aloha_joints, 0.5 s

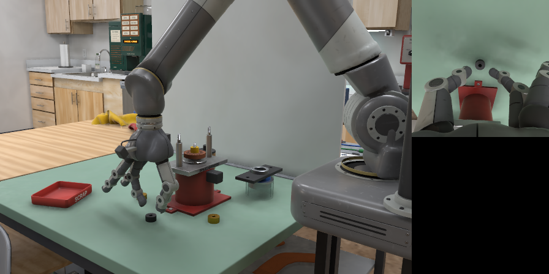R joints -32 26 -8 115 -6 46 4, 498 207 50, 0 0 -100, 100 7 0, 38, tips 0 -31 176, 30 124 157, 0 30 178, -30 124 157. Torso joints 689. Camera -218 831 415, 64 -74 -22, -75 -66 1
[-0.566, 0.455, -0.147, 2.001, -0.110, 0.808, 0.075, 0.25, 0.000, -0.031, 0.176, 0.030, 0.124, 0.157, 0.000, 0.030, 0.178, -0.030, 0.124, 0.157, 0.689]

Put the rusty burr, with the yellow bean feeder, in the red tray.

[-0.476, 0.227, -0.201, 1.998, -0.235, 1.082, -0.101, 0.44, 0.000, -0.046, 0.176, 0.030, 0.124, 0.157, 0.000, 0.045, 0.178, -0.030, 0.125, 0.157, 0.689]
